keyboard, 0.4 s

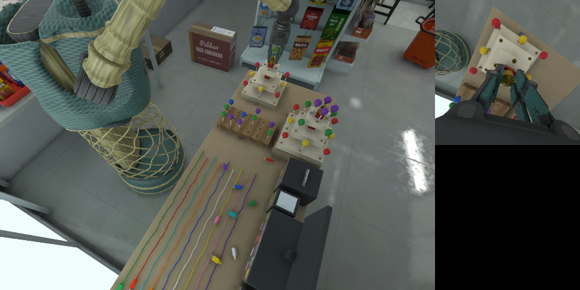R 290 653 898, 0 100 0, 98 0 -22, 24. Base. Camera 1704, 2 86 51, 100 -2 0

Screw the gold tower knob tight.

> e23 x4
